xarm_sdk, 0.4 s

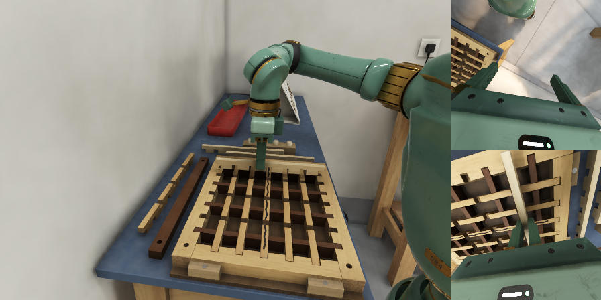R 461 -233 61, 0 0 -100, -32 -95 0, 11. L 357 207 221, 0 0 -100, 0 100 0, 110. Base. Camera 644 323 361, -16 -89 -42, -98 17 0
right.set_servo_cartesian([461.4, -233.1, 61.3, -179.9, 0.0, -18.7])
right.set_gripper_position(86)
left.set_servo_cartesian([356.7, 207.0, 220.5, -179.9, -0.2, -179.9])
left.set_gripper_position(850)
base.move(0.0, 0.0, 0.0)

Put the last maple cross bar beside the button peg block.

right.set_servo_cartesian([436.0, -318.3, 87.1, -180.1, -0.1, -11.2])
right.set_gripper_position(1)
left.set_servo_cartesian([356.2, 206.4, 220.9, -179.9, -0.1, -179.9])
base.move(0.2, 0.1, 0.0)
